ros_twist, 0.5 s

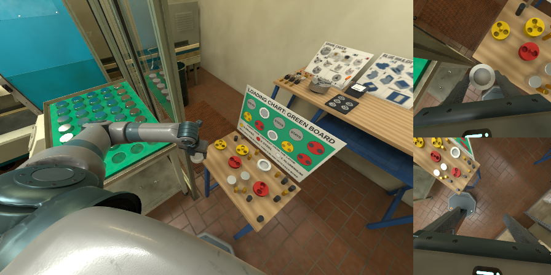R 333 -361 484, 0 0 -100, 0 -100 0, 128. L 483 255 119, 26 5 -96, 19 -98 0, 76. Base. Head 25 50. Camera 124 31 763, 58 27 -77, 42 -91 0

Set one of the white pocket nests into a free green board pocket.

right_twist: {linear: {x: 0.000, y: 0.002, z: 0.001}, angular: {x: 0.00, y: 0.00, z: 0.00}}
right_gripper: {position: 0.128}
left_twist: {linear: {x: -0.093, y: 0.227, z: -0.001}, angular: {x: -0.01, y: 0.00, z: 0.56}}
left_gripper: {position: 0.066}
cmd_vel: {linear: {x: 0.000, y: 0.000}, angular: {z: 0.000}}
head: {pan: 0.00, tilt: 0.00}
